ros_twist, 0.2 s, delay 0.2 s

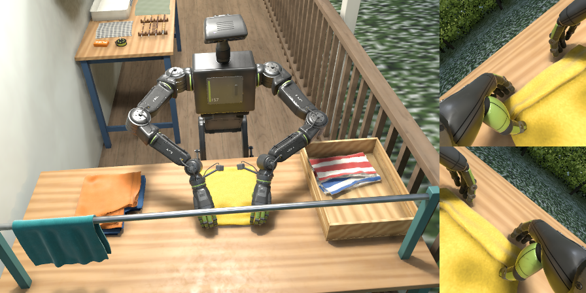R 589 -92 830, 5 14 -99, 98 18 7, 68, tips 15 5 125, 21 88 126, 4 88 125, -12 89 122, -28 91 109. L 589 80 830, 4 -14 -99, -98 18 -7, 68, tips 15 -5 124, 21 -88 125, 4 -88 125, -13 -89 122, -27 -89 109. Base. Camera 1617 -79 2119, -75 2 -66, 6 100 -3

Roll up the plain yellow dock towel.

right_twist: {linear: {x: 0.003, y: 0.000, z: -0.006}, angular: {x: 0.01, y: 0.13, z: 0.04}}
right_gripper: {position: 0.068}
right_thumb: {thumb_x: 0.000, thumb_y: 0.000, thumb_z: 0.000}
right_index: {index_x: 0.000, index_y: 0.000, index_z: 0.000}
right_middle: {middle_x: 0.000, middle_y: 0.000, middle_z: 0.000}
right_ring: {ring_x: 0.000, ring_y: 0.000, ring_z: 0.000}
right_little: {little_x: 0.000, little_y: 0.000, little_z: 0.000}
left_twist: {linear: {x: -0.001, y: 0.002, z: -0.008}, angular: {x: 0.01, y: 0.14, z: -0.05}}
left_gripper: {position: 0.068}
left_thumb: {thumb_x: 0.000, thumb_y: 0.000, thumb_z: 0.000}
left_index: {index_x: 0.000, index_y: 0.000, index_z: 0.000}
left_middle: {middle_x: 0.000, middle_y: 0.000, middle_z: 0.000}
left_ring: {ring_x: 0.000, ring_y: 0.000, ring_z: 0.000}
left_little: {little_x: 0.000, little_y: 0.000, little_z: 0.000}
cmd_vel: {linear: {x: 0.000, y: 0.000}, angular: {z: 0.00}}
